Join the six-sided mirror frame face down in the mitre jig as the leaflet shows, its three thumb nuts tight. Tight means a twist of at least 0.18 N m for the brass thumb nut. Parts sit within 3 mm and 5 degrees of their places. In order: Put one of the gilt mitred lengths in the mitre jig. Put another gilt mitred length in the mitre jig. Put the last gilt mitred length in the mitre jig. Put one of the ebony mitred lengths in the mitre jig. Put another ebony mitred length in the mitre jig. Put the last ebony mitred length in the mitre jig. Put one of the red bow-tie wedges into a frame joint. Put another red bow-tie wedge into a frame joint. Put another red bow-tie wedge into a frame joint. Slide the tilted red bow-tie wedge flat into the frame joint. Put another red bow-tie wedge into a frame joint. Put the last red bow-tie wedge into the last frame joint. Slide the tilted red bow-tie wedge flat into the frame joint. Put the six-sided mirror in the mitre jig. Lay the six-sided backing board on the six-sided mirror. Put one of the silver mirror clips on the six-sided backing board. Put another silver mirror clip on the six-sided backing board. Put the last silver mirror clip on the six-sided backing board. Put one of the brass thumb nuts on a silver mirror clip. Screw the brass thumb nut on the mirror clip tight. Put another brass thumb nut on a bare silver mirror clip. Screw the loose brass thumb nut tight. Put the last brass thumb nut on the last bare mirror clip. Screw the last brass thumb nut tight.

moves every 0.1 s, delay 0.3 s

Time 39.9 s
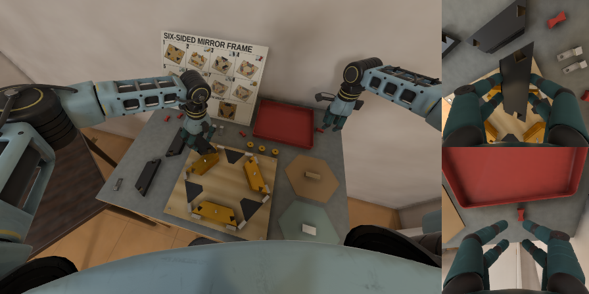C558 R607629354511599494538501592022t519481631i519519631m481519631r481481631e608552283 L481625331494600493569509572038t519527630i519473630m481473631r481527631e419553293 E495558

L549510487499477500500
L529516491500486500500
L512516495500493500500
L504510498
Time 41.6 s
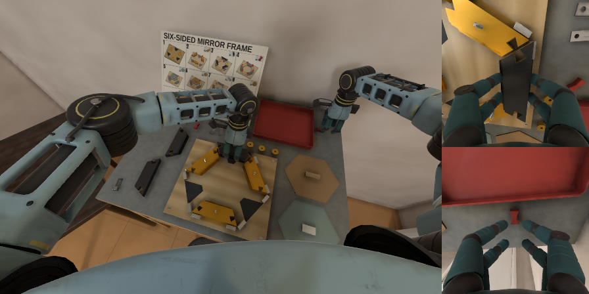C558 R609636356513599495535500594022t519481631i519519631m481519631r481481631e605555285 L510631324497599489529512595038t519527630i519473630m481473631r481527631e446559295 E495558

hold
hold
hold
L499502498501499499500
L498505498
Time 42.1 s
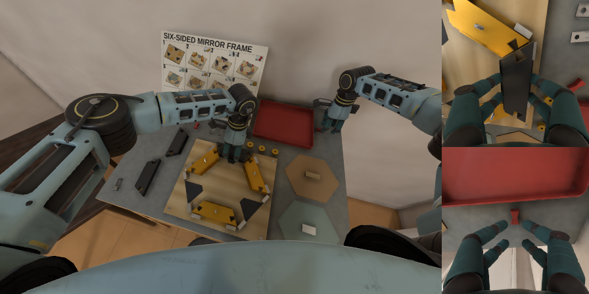C558 R609635356513599495535500594022t519481631i519519631m481519631r481481631e605555285 L510631324497599489529512595038t519527630i519473630m481473631r481527631e445559295 E495558

L498508498501499499500
L498509499
L498510498
L499509497
L499508497
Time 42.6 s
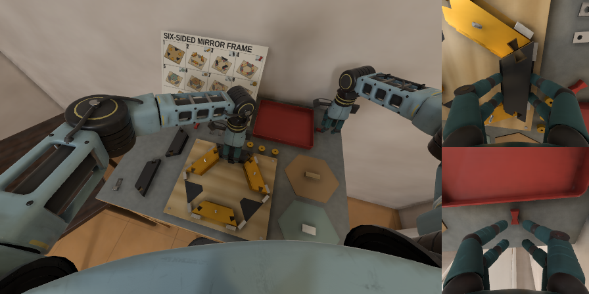C558 R609635356513599495535500594022t519481631i519519631m481519631r481481631e605555285 L510633324498599490528511595038t519527630i519473630m481473631r481527631e444560295 E495558

L499506498
L499505499
L499504500
Lt500488497i500521493m500521493r500479493
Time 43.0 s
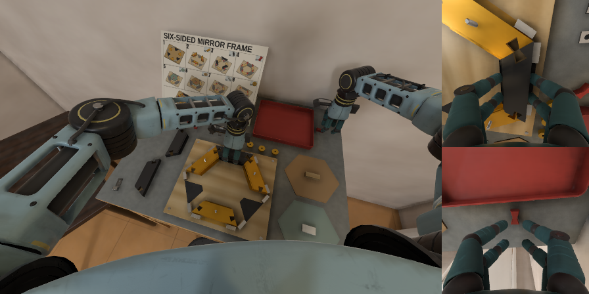C558 R609635356513599495535500594022t519481631i519519631m481519631r481481631e605555285 L509636323498599490528511595038t519527630i519473630m481473631r481527631e445561295 E495558

hold
hold
R499488499e500493502 Lt500491499i500516496m500516496r500484496
R499478499 Lt500497500i500505499m500506499r500495499
R499471499 Lt500501500i500499500m500499500r500501500
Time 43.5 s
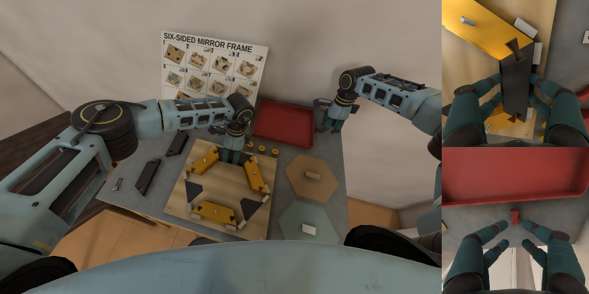C558 R609635356513599495535500594022t519481631i519519631m481519631r481481631e605555286 L509637324498599490528511595038t519527630i519473630m481473631r481527631e445562295 E495558

R499472498 Lt500503500i500497500m500497500r500503500
R499480499 Lt500505500i500496500m500496500r500505500
L499498499t500507500i500494500m500494500r500508500
L499495499t500505500i500494500r500506500
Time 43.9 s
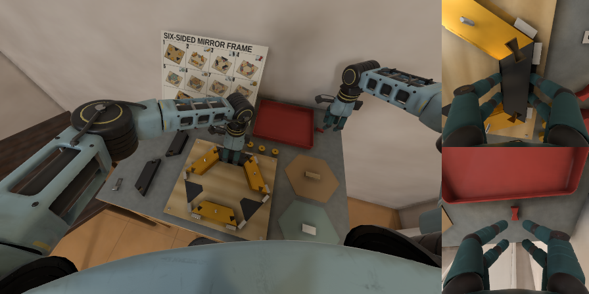C558 R609630356513599496535499594022t519481631i519519631m481519631r481481631e606552285 L509637324498599490528511595040t519528631i519472631m481472631r481527631e445562295 E495558

L499491499i500496500
L498481499500501500500e497488502
L494471500500504499500t500501500i500499500r500501500e492482504
L479469505501516497500m500499500r500501500
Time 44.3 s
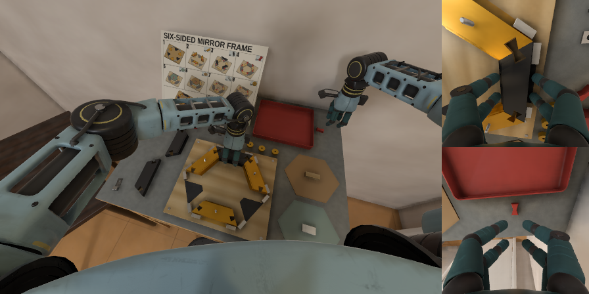C558 R609625356513599495535500594022t519481631i519519631m481519631r481481631e607550284 L509637324498599490528511595052t519534631i519467631m481466631r481534631e445562294 E495558

L462473510501530495500
L446483515502543493500
L437491518502550492500
L434497520503554491500
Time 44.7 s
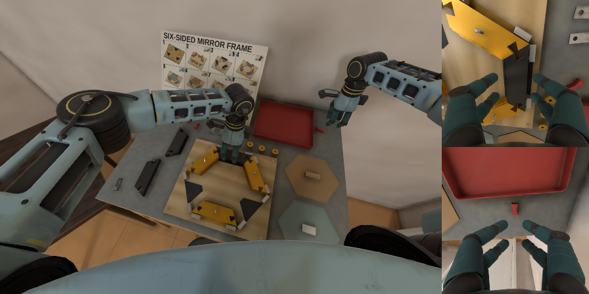C558 R609625356513599495535500594022t519481631i519519631m481519631r481481631e607550284 L507629324498600490534510594054t519535631i519465631m481465631r481535631e441557296 E495558

L433499520504555492500
L433500520505556492500
L433501519506555493500
L436506518506552494500
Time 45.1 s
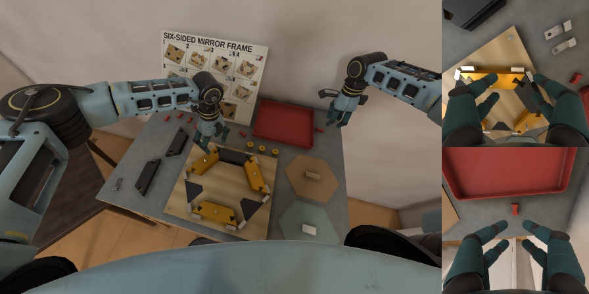C558 R609625356513599495535500594022t519481631i519519631m481519631r481481631e607550284 L488624331503600493578502563055t519535631i519465631m481464631r481535631e423554294 E495558

L442512517506547495500
L459520512505534496500
L476525506503520498500
L490520501
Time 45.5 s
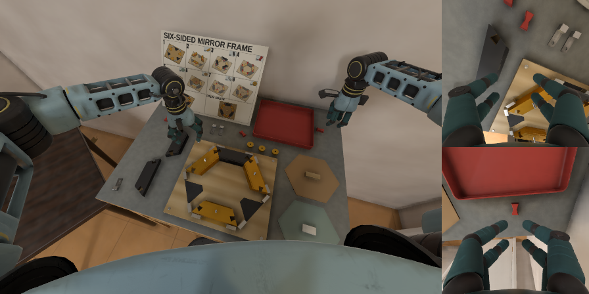C558 R609625356513599495535500594022t519481631i519519631m481519631r481481631e607550284 L466625338509600496600491503055t519535631i519465631m481464631r481536631e407554288 E495558

hold
L499503499
hold
hold
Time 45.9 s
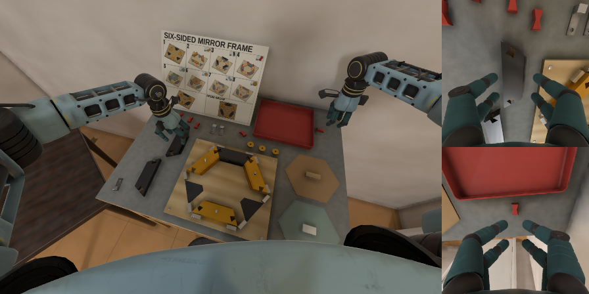C558 R609625356513599495535500594022t519481631i519519631m481519631r481481631e608550284 L456632341511599496595488472055t519535631i519465631m481464631r481535631e403558285 E495558

L500504499
L500509499
L500512499
L499513499
L499512499
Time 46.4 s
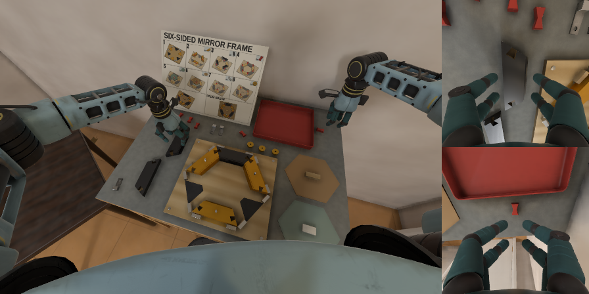C558 R609625356513599495535500594022t519481631i519519631m481519631r481481631e608550284 L455634341511599497595489472055t519535631i519465631m481464631r481536631e403558285 E495558

L499510499t500494500i500505500m500506500r500495500
L499506499t500490500m500510500
L499504499t500495500m500505500
Lt500496500i500505500m500505500r500495500
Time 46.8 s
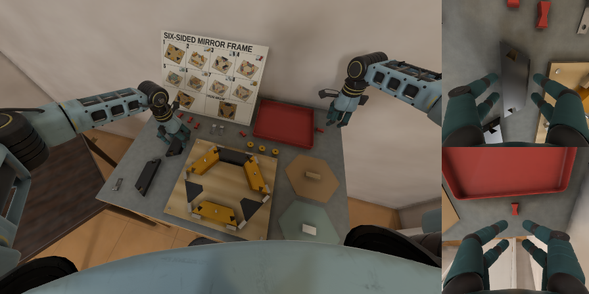C558 R609625356513599495535500594022t519481631i519519631m481519631r481481631e607550284 L456638341511599496595489472055t519535631i519465631m481464631r481536631e404560285 E495558

Lt500501500i500504500m500500501r500495500
Li500504500r500495500
Lt500497499i500505499m500506499r500495499
Lt500487497i500518495m500519494r500482495
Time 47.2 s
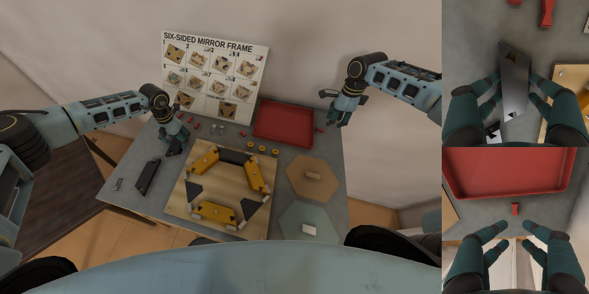C558 R609625356513599495535500594022t519481631i519519631m481519631r481481631e607550284 L455640341511599497595489472043t519529631i519469631m481471631r481531631e405561286 E495558

L500498498t500480494i500529490m500530489r500471490
L500487498t500480494i500530489m500531488r500470489
L500473497t500483495i500527490m500528490r500473490
L502462492501498500500t500485496i500524492m500525491r500476492
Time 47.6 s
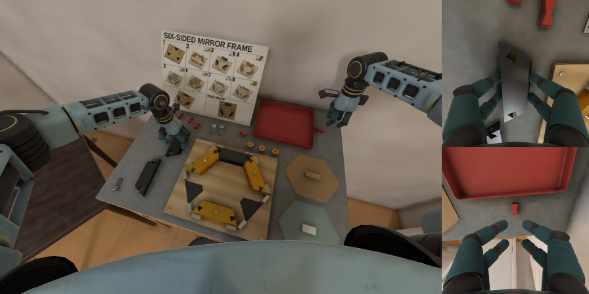C558 R609625356513599495535500594022t519481631i519519631m481519631r481481631e607550284 L455640341511599497595489472039t519528630i519472630m481472631r481528631e405561286 E495558

L506458483500495500500t500486496i500522493m500523492r500478492
L513467466500490500500t500487497i500521494m500522493r500479494
L520480450500485500500i500520494m500521493r500480494e484488490
L524491439499482500500t500488497m500521494
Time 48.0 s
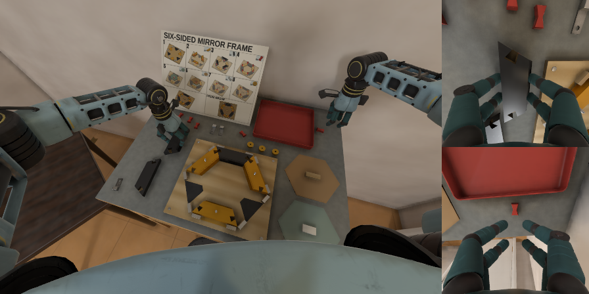C558 R609625355513599495535500594022t519481631i519519631m481519631r481481631e608550284 L456633341511599497595489472037t519526630i519473630m481473631r481526631e402558285 E495558

L526497435499481500500m500520494r500481494
L526499434499480499500
L527500433499480499500
L527502433499480499500
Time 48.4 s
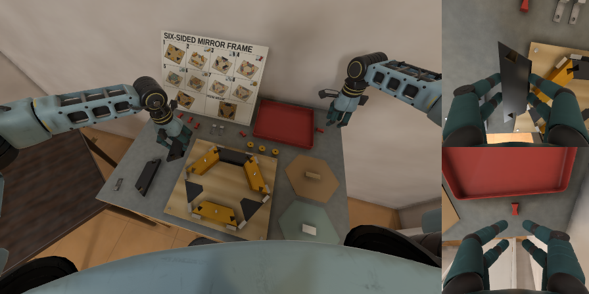C558 R609625356513599495535500594022t519481631i519519631m481519631r481481631e607550284 L462625327511599500599489487038t519526630i519473630m481473631r481527631e396553281 E495558

L526504437499482499500
L519511453499487499500t500489497i500519494e508509505
L511516471499492499500
L505516486499496500500
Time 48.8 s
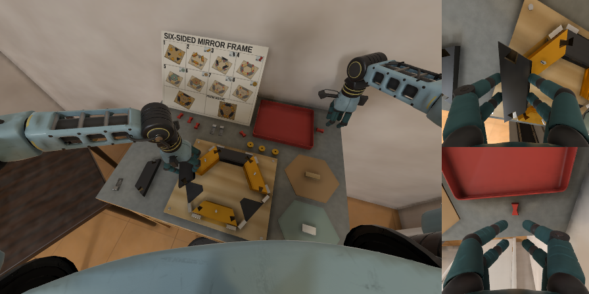C558 R609625356513599495535500594022t519481631i519519631m481519631r481481631e607550284 L471625305511599503599489510038t519527630i519473630m481473631r481527631e394554279 E495558

L502510493
L500505496
hold
hold
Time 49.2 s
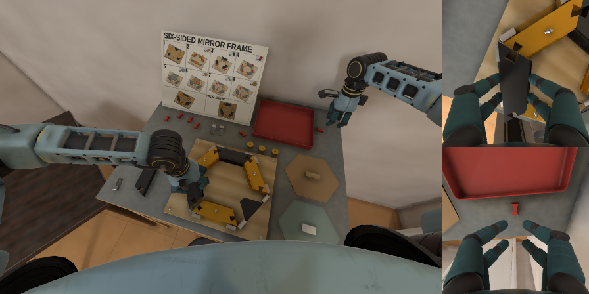C558 R609625356513599495535500594022t519481631i519519631m481519631r481481631e607550284 L476629293511599503597488522038t519527630i519473630m481473631r481527631e396557281 E495558

L499500499
hold
hold
hold
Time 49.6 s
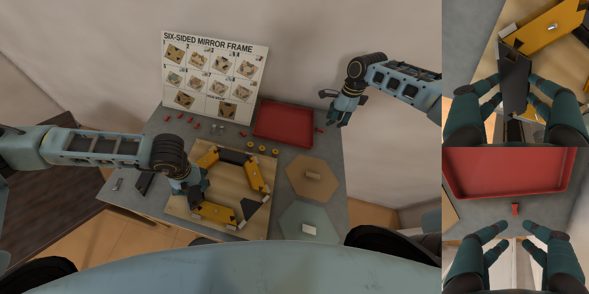C558 R609625356513599495535500594022t519481631i519519631m481519631r481481631e607550284 L476631292511599503597489523038t519527630i519473630m481473631r481527631e396558281 E495558

L499502500500500501500
L499505500
L499508500
L500510499500500501500
L500510499
L501509499
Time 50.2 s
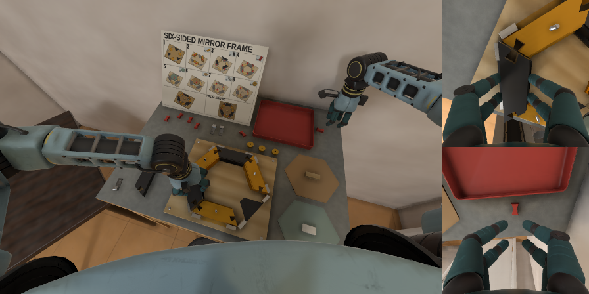C558 R609625356513599495535500594022t519481631i519519631m481519631r481481631e607550284 L476632293510599503597490523038t519527630i519473630m481473631r481527631e397559281 E495558

L500508499
L500506499
L499505499
L499504499
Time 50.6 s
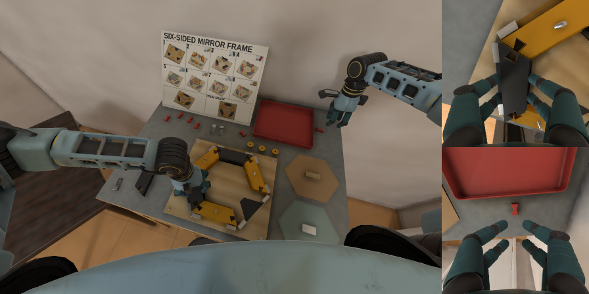C558 R609625356513599495535500594022t519481631i519519631m481519631r481481631e607550284 L477635293509600503597491523038t519527630i519473630m481473631r481527631e398560282 E495558

hold
hold
hold
R499509499 Lt500490498i500515496m500516496r500485496
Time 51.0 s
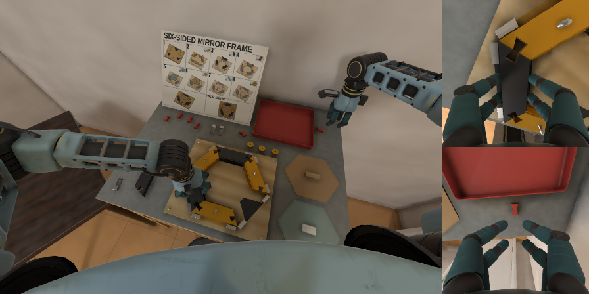C558 R609625356513599495535500594022t519481631i519519631m481519631r481481631e607550284 L477637293509600503597491523038t519527630i519473630m481473631r481527631e399561282 E495558

R499520499 Lt500497499i500505499m500505499r500495499
R499527499500499500500 Lt500501500i500499500m500499500r500501500
R498526498 Lt500503500i500497500m500497500r500503500
R499517498 L499499499t500505500i500495500m500495500r500505500
R499508498 L499498499t500507500i500493500m500493500r500507500
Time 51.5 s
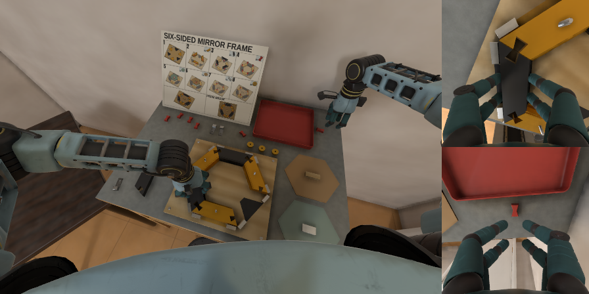C558 R609628356513599495535500594022t519481631i519519631m481519631r481481631e607552285 L477637293509600503597491523038t519527630i519473630m481473631r481527631e399561282 E495558

L499496499i500495500
L499491499t500503501m500497500
L497481499500501500500i500499501r500501500
L493471500500502501500t500501500i500498500m500499500r500501500
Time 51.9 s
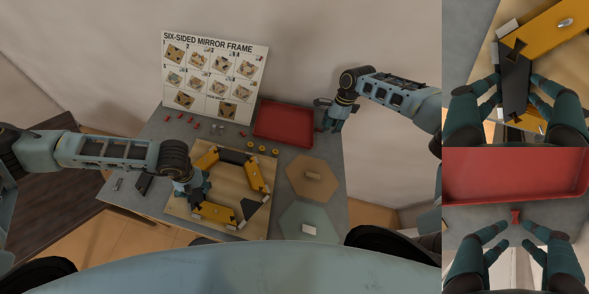C558 R609635356513599495535500594022t519481631i519519631m481519631r481481631e605554286 L477637293509600503597491523048t519532630i519468630m481468631r481532631e399561281 E495558

L478469505500506503500t500501500
L462474510500511505500i500499500
L446484515500516507500
L437492517500519509500e469481471
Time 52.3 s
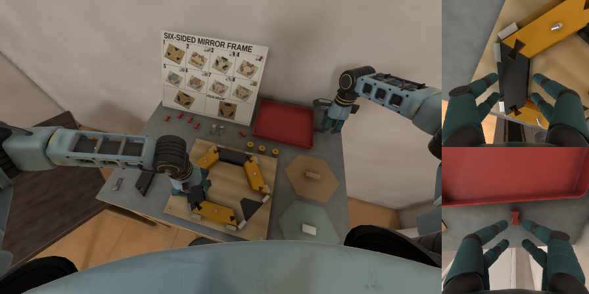C558 R609635356513599495534500594022t519481631i519519631m481519631r481481631e605555286 L476632293509600503597491522054t519535631i519465631m481465631r481535631e397559281 E495558

L433497518500520510500
L432500518500520510500
L435506517499519510500
L441513516499517509500
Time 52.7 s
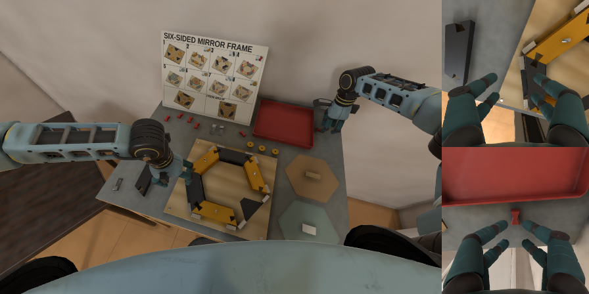C558 R609635356513599495534500594022t519481631i519519631m481519631r481481631e605555286 L460625297503600502600497506056t519536631i519464631m481465631r481535631e388552274 E495558

L457521511499513507500
L474525506
L488520502
L496511500
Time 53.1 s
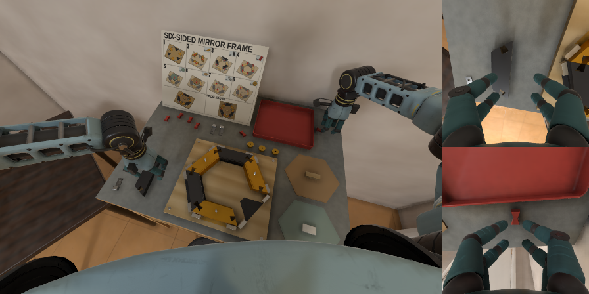C558 R609635356513599495534500594022t519481631i519519631m481519631r481481631e605555286 L439626304493600502598507484056t519536631i519464631m481465631r481536631e380550264 E495558

hold
hold
hold
hold
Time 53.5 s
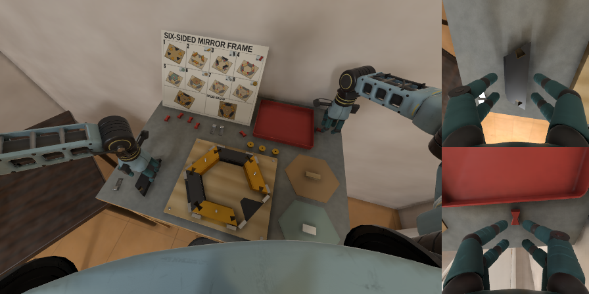C558 R609635356513599495534500594022t519481631i519519631m481519631r481481631e606555286 L432633306490599502597511477056t519536631i519464631m481465631r481535631e380552262 E495558

hold
hold
L500500499
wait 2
L500505499
L500509499500501500500
L500513499
L500513499
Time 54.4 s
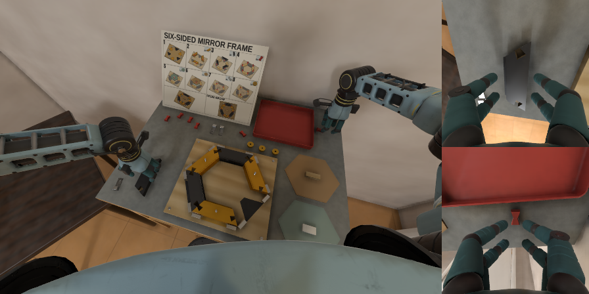C558 R609635356513599495534500594022t519481631i519519631m481519631r481481631e605555286 L432633306489599502597511477056t519536631i519464631m481465631r481536631e380552262 E495558

L500512499
L499510499t500494500i500506500m500505500r500494500
L499506499t500489500i500511500r500490500
L499504500t500493500i500506500m500505500r500495500
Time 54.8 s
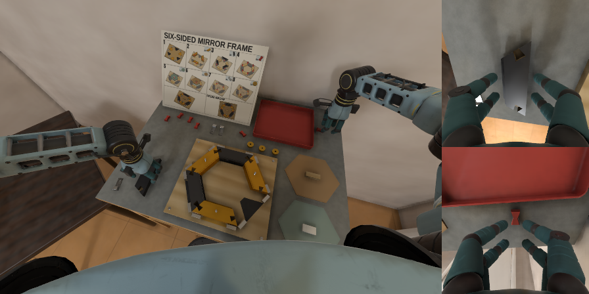C558 R609635356513599495534500594022t519481631i519519631m481519631r481481631e605555286 L432637306489599502597511477056t519536631i519464631m481465631r481536631e381553263 E495558

Lt500495500i500505500m500505500r500495500
Lt500501500i500499500m500505500r500497500
L500500499m500505500
Lt500493499i500512498m500511498r500489498
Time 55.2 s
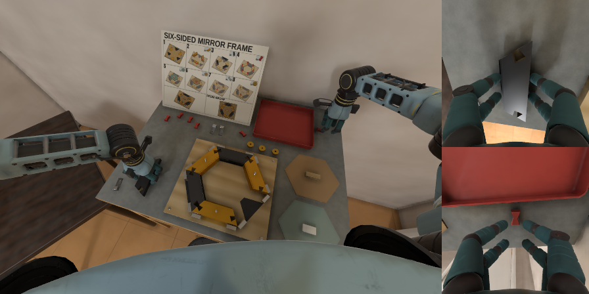C558 R609635356513599495534500594022t519481631i519519631m481519631r481481631e606555286 L432640306489599502597511477042t519528631i519471631m481468631r481529631e381554264 E495558

Lt500484496i500524493m500522493r500478493
L500498499t500479494i500531489m500530489r500470489
L500487499t500483495i500527491m500526491r500473491
L501473499t500485496i500523493m500522493r500477493e497489497
L508462496501501500500t500487496i500521494m500520494r500480494e498483499
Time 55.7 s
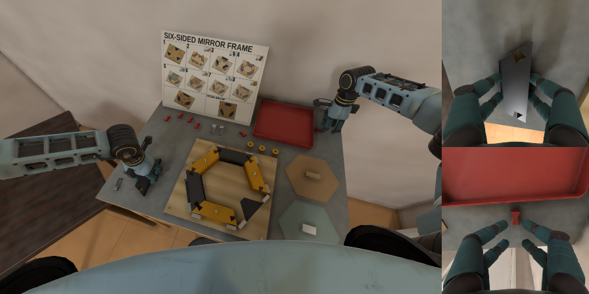C558 R609635356513599495534500594022t519481631i519519631m481519631r481481631e605555286 L432640306489599502597511477038t519527631i519472631m481472631r481527631e381554264 E495558

L518459492500503500500t500489497i500519495m500518495r500482495e502483505
L536468487500507500500i500517495m500517495r500483495e512491518
L552481484499510500500t500490498m500516496r500484496e522497532
L563492480499512500500i500516496m500515496e533503542
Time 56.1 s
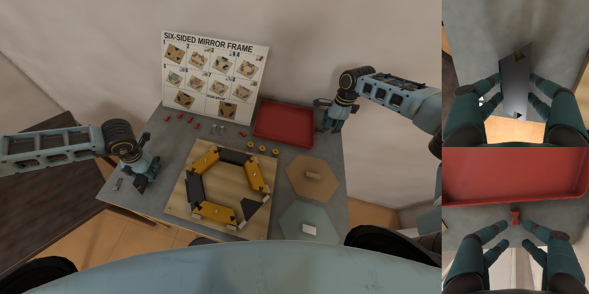C558 R609635356513599495534500594022t519481631i519519631m481519631r481481631e606555286 L433633306490599503597511476037t519526631i519473631m481473631r481526631e380551263 E495558

L568498479499513500500e540505546
L569499478500513500500e548506546
L569499477500513499500e554506543
L569499477500513499500t500490497i500515496r500485495
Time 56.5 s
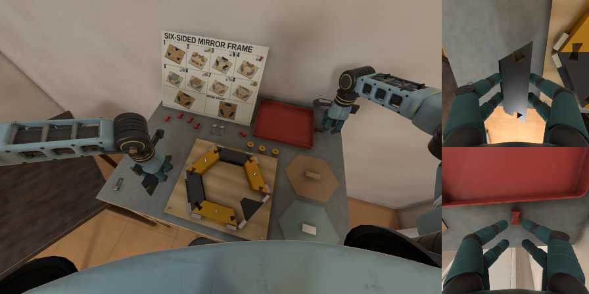C558 R609635356513599495534500594022t519481631i519519631m481519631r481481631e605555286 L448625301489599504594511467038t519527631i519473631m481473631r481527631e386549271 E495558

L569499477500513499500
L568500478500513499500
R499499499 L568500478500513499500
L568499477500513499500t500489497i500518495m500517495r500482495
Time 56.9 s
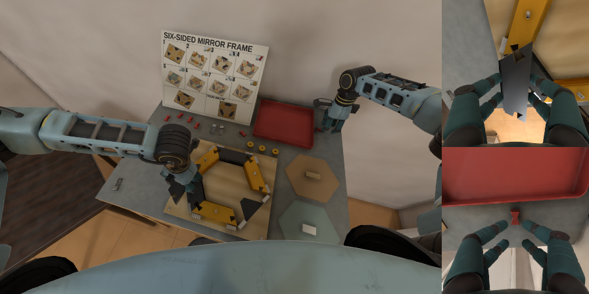C558 R609635356513599495534500594022t519481631i519519631m481519631r481481631e605554286 L472625294489599505587512453038t519527631i519473631m481473631r481527631e404551287 E495558

L569499477500513499500t500488497i500519495m500518495r500481495
L568501477500513499500
L564503479500513498500
L548510484501509498500
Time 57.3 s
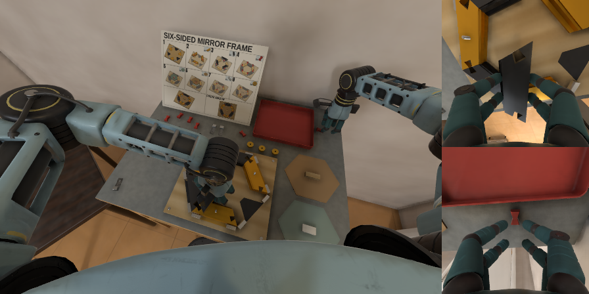C558 R609635356513599495534500594022t519481631i519519631m481519631r481481631e605554286 L495625287490599507579512440038t519527630i519473631m481473631r481527630e427554295 E495558

L529516490501506498500
L513516496
L504510498
L501505499
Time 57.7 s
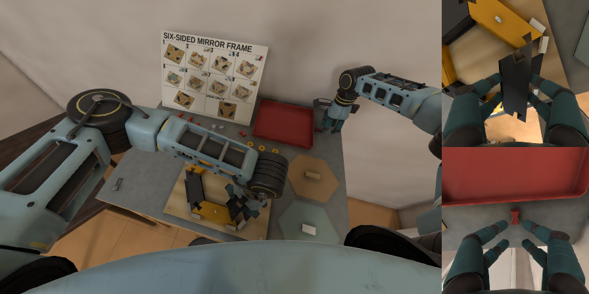C558 R608635356513599495534500594022t519481631i519519631m481519631r481481631e605554286 L517626280491599508570512429038t519527630i519473631m481473631r481527631e449557295 E495558

hold
hold
L500500499
hold
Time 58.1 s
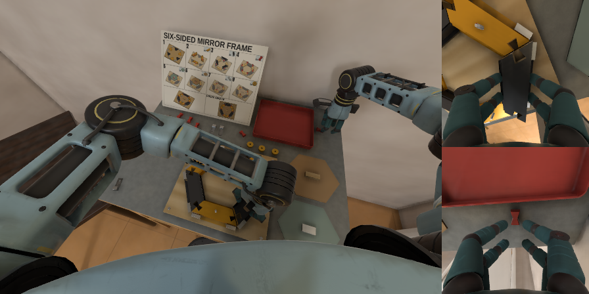C558 R608635356513599495534500594022t519481631i519519631m481519631r481481631e605554286 L520630279492599508568511428038t519527630i519473631m481473631r481527631e453559294 E495558

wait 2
L498502499499500500500
L498505499
L498508499
L499510499
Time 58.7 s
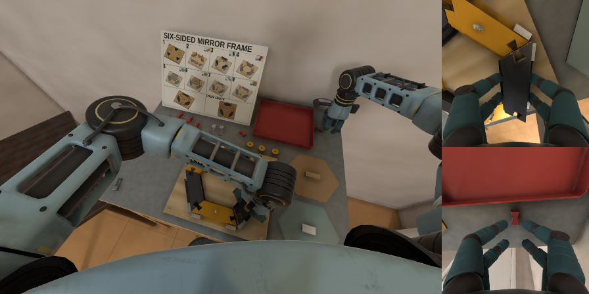C558 R609635356513599495534500594022t519481631i519519631m481519631r481481631e605554286 L521631279493599509568511428038t519527630i519473631m481473631r481527631e453559294 E495558

L499510500
L498509500500501499500
L498508500
L498507499
